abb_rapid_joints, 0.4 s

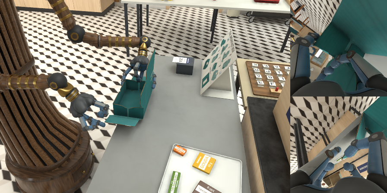R joints -12 -19 7 115 -4 -54 6, 581 -236 55, 67 -3 -74, 74 2 67, 16, tips 0 -1 179, 34 0 132, 0 35 132, -34 0 132. L joints -4 18 21 71 47 -98 -104, 664 116 62, 4 -81 -58, 6 58 -81, 0, tips 0 -18 141, 87 -6 183, 0 -34 131, -92 5 180. Torso joints 503. Base. Camera 967 -992 841, -18 78 -60, 97 23 0
T_ROB_R: MoveAbsJ [-11.6,-18.9,6.7,114.7,-4.2,-54.0,6.5], vmax, fine, tool0;
T_ROB_R: g_MoveTo 15.7;
T_ROB_R: Set_thumb [0.0,-0.6,179.1];
T_ROB_R: Set_index [34.0,0.1,131.6];
T_ROB_R: Set_middle [-0.3,34.6,131.9];
T_ROB_R: Set_ring [-34.5,0.3,132.1];
T_ROB_L: MoveAbsJ [-4.2,17.6,20.5,70.9,47.5,-98.5,-104.3], vmax, fine, tool0;
T_ROB_L: g_MoveTo 0.0;
T_ROB_L: Set_thumb [0.0,-18.3,141.2];
T_ROB_L: Set_index [86.9,-6.1,183.3];
T_ROB_L: Set_middle [0.0,-34.4,131.1];
T_ROB_L: Set_ring [-92.2,5.2,179.7];
Set_torso [503.4];
Set_base [0.0,0.0,0.0];

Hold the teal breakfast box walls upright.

T_ROB_R: MoveAbsJ [-11.7,-16.1,7.4,113.3,-3.3,-55.5,5.0], vmax, fine, tool0;
T_ROB_R: g_MoveTo 15.8;
T_ROB_R: Set_thumb [0.0,-1.2,179.4];
T_ROB_R: Set_index [34.0,0.1,131.7];
T_ROB_R: Set_middle [-0.2,34.7,131.8];
T_ROB_R: Set_ring [-34.4,0.3,131.9];
T_ROB_L: MoveAbsJ [-4.2,17.6,20.6,70.4,47.5,-98.2,-104.5], vmax, fine, tool0;
T_ROB_L: Set_thumb [0.0,-15.9,144.4];
T_ROB_L: Set_index [80.5,-4.7,184.2];
T_ROB_L: Set_middle [-0.2,-33.8,132.6];
T_ROB_L: Set_ring [-83.7,7.0,180.8];
